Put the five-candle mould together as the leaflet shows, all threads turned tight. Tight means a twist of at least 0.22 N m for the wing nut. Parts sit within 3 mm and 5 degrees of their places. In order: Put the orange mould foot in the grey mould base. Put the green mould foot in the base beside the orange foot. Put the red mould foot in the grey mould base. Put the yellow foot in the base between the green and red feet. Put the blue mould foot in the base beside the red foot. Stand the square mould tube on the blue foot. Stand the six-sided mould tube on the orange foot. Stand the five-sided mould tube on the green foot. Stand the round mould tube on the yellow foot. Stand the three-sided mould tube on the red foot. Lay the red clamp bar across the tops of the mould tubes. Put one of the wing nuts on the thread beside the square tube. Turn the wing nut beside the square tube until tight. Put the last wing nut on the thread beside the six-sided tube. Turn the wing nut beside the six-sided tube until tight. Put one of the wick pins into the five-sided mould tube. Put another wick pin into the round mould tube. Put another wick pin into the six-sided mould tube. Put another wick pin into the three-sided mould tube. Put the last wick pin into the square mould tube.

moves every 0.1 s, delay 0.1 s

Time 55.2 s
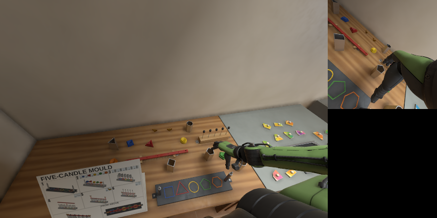C543 R572670335500600500463500593096t515488623i521606624m504606625r487607622e614566277

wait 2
Ri501500500r500489501
Ri502500500m501500500r500458494
Rm502500500r502436467
Rm502500500r503448447
Ri501500500r502477456
Rr501496478
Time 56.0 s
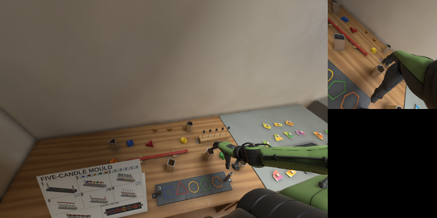C543 R572670335500600500463500593096t515488623i523605624m506606625r490540575e614566277

Rr500499493
Rr500500495
B500500503
B500500509
B500500519
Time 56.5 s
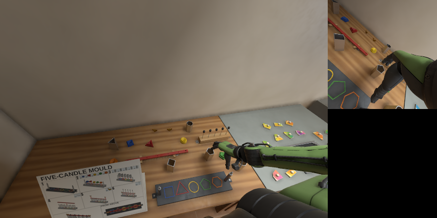C543 R572670335500600500463500593096t515488623i524605624m506606625r490540566e614566278

B500500529
R499499501 B500500539
B500500548
B500500556
R499500500 B500500563
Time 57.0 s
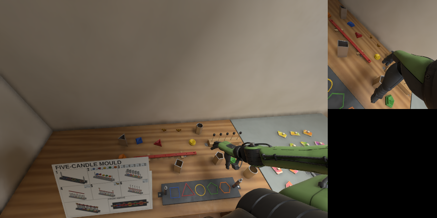C543 R572670336500600500463500593096t515488623i524605624m506606625r490540566e614566277

B500500569
B500500575
B500500579
R499500500 B500500583
B500500585
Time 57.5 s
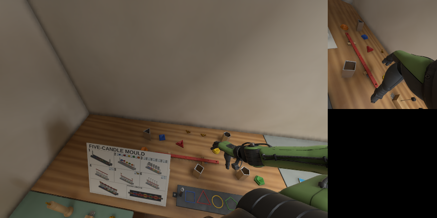C543 R572670336500600500463500593096t515488623i524605624m506606625r490540566e612566281

B500500586
R499499500 B500500586
B500500584
B500500582
B500500578
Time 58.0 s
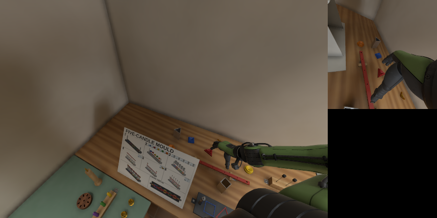C543 R572669335500600500463500593096t515488623i524605624m506606625r490540566e614566277

R500500499 B500500574
B500500568
B500500562
B500500554
B500500545
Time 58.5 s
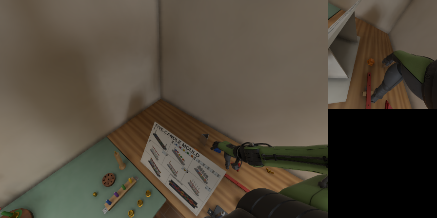C543 R572670335500600500463500593096t515488623i524605624m506606625r490540566e614566277

B500500536
R501500499 B500500527
B500500518
R501501499 B500500508
hold
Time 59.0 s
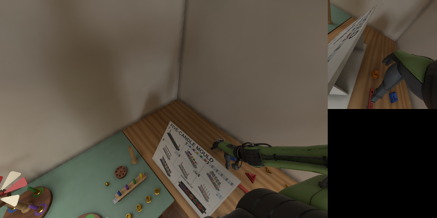C543 R572670335500600500463500593096t515488623i524605624m506606625r490540566e614566277

hold
hold
hold
hold
R500498503500496499500t500507501i500490501m500493500
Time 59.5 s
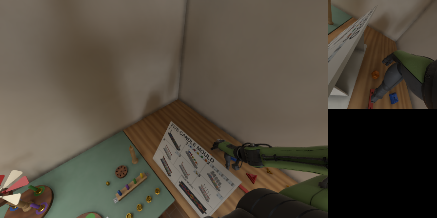C543 R572670335500600500463500593096t515488623i524605624m506606625r490540566e614566277

R500496506501491499500t500512501i500485501m500488500
R500494510501486499500t500512501i500486500m500488500
R500492512501483498500t500513500i500489500m500488500
R501491513501481498500t500511500i500495500m500489500
R500491512502482498500t500506500i500496500m500495500
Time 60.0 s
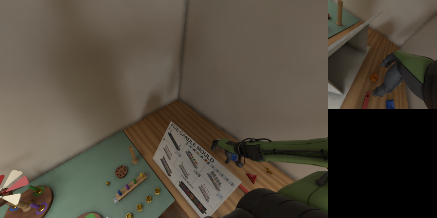C543 R572667340502600502444500583071t515504624i524587625m506591625r490540566e612561284

R500490511502482499500t500504500i500498500m500496500
R500489511501482499500t500507500i500496500m500497500r500500499
R500488511501481498500t500501500i500499500m500498500r501500500
R499487511501482498500r501500500
R498486511501482499500r500500501
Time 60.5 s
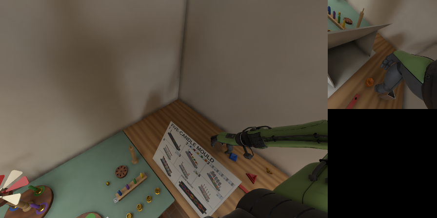C543 R572662346504600505420500560058t515511624i524583625m506585625r490540566e608554292

R498485510501482499500t500499500
R498485509501481499500
R498484509501482499500
R498483509501482500500
R497483509501482500500
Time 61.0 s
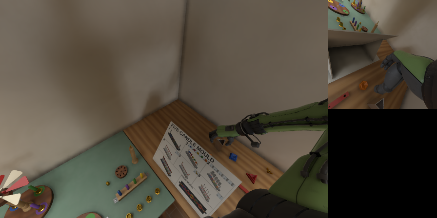C543 R572654351503600508405500531060t515509624i524584625m506585625r490540567e603548300

R497483508501483500500
R497485507501485500500
R498488505500489500500
R498492503500493500500
R499496501500496500500
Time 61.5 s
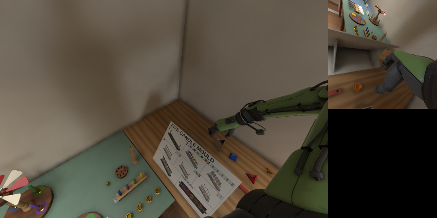C543 R570646355501599510400500506060t515509624i524584625m506585625r490540567e598543305

hold
hold
hold
R500501500
R499504500e500505500
R499509500e500510500
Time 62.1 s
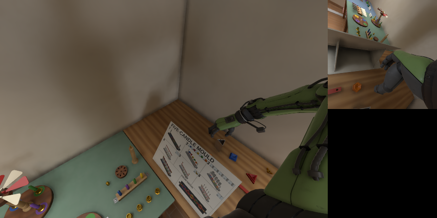C543 R570646355501599510400500503060t515509624i524584625m506585625r490540567e598543306

R500515500e500516500
R500519500e500520500
R500524500e500522500
R500528501e500524500
R500529501e500524500
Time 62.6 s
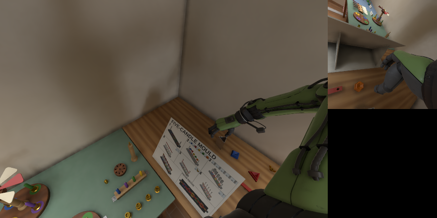C543 R570647354501599511400501504060t515509624i524584625m506585625r490540567e598542306

R499527501e500524500
R499525501e500523500
R499525501e500523500
R500525502e500523500
R500525502e500523500
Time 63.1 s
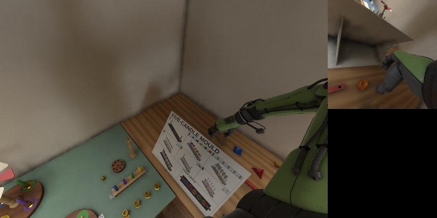C543 R570647354502599511400501504060t515509624i524584625m506585625r490540567e598544306

R500525502e500523500
R499524501e500523500
R499524501e500523500
R499526501e500523500
R500525502e500523500
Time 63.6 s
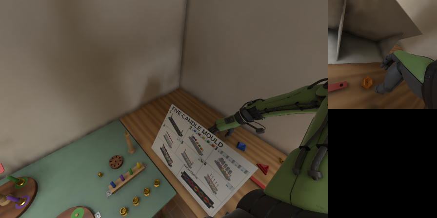C543 R570647354501599511400501504060t515509624i524584625m506585625r490540567e598543306

R500526501e500524500
R500525502e500523500
R499525501e500524500
R499524502e500523500
R499525501e500523500
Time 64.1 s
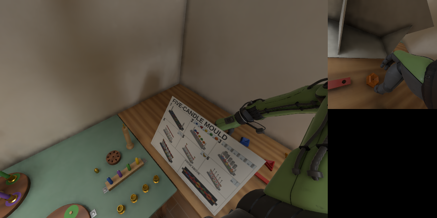C543 R570647354501599511400501504060t515509624i524584625m506585625r490540567e598542306

R500525501e500523500
R500522501e500523500
R500518501e500522500
R500512501e500515500
R500506500e500507500
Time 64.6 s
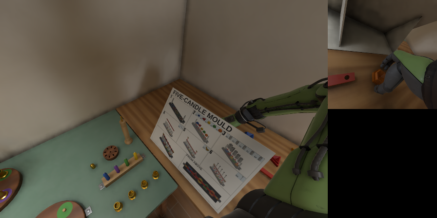C543 R570646355500599510400500503060t515509624i524584625m506585625r490540567e598543306

hold
hold
Rt500504500i500496500m500496500
Rt500505500i500495500m500495500
Rt500505500i500495500m500495500
Rt500504500i500495500m500495500
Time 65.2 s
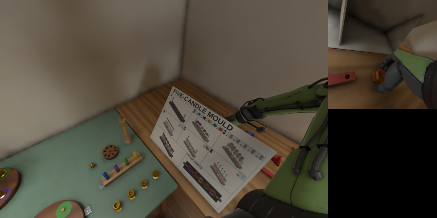C543 R570646355500599510400500503053t515513624i524580625m506581625r490540567e598543306

Rt500504500i500495500m500495500
Rt500504500i500495500m500495500
Rt500504500i500495500m500495500
Rt500499500i501500500m500495500
Rt500504500i500499500m500499500r500500499
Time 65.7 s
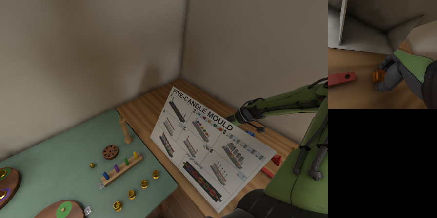C543 R570646355500599510400500503044t515515625i524575625m506574626r490540567e598543306

Rt501510499i499497500m500497499r500500497
Rt501517497i499493499m500495498
Rr500500497
Rt501515497i499491498m500491497r500500497
Rr500500497
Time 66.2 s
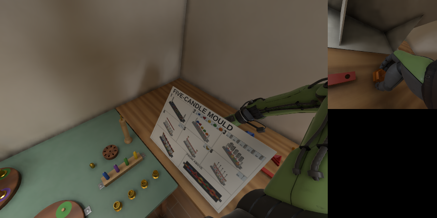C543 R570646355500599510400500503041t515518624i524574625m506574625r490540562e598543306

Rr500500497
Rr500500497
R499500500
Ri500492499m500493499r500501497
R500497500
R500491500e500492500
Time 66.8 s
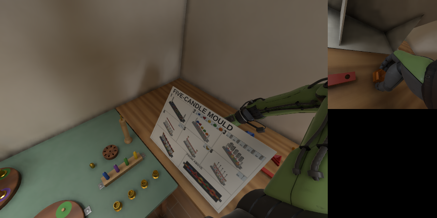C543 R570646355501599510400500503041t515517624i524574625m506574625r490541558e598543306

R500485500t500516498m500492498r500501499e500485500
R499479500e500480500
R500474499e500477500
R500471499e500476500
R500472499e500476500
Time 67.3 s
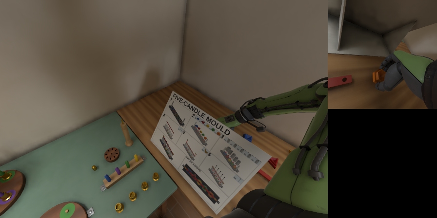C543 R570645355500600510400499503041t515517625i524573626m506574626r490542556e598543306

R500473499t502516497r500501499e500477500
R500475498e500477500
R500474498e500477500
R500475498e500477500
R500474498e500477500
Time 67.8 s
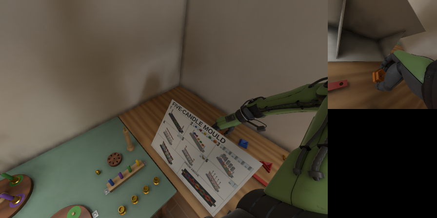C543 R570645355499600510400499503041t515518625i524574626m506574626r490543555e598542306

R499475498e500477500
R499475498e500477500
R500474498e500477500
R500475499e500477500
R500475499e500477500
